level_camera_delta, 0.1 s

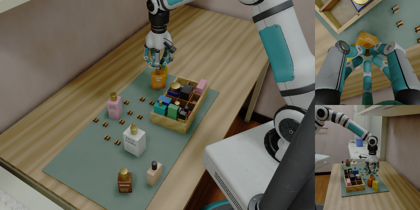R 9 657 942, 0 100 0, -92 0 40, 21, tips 0 -20 145, 18 -6 144, 10 14 144, -11 14 144, -17 -5 144. Base. Camera 1545, 1 69 73, 100 -1 0

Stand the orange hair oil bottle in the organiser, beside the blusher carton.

R500501501500500500509t500496502i505498503m503505503r497505503l494498503 B500500500
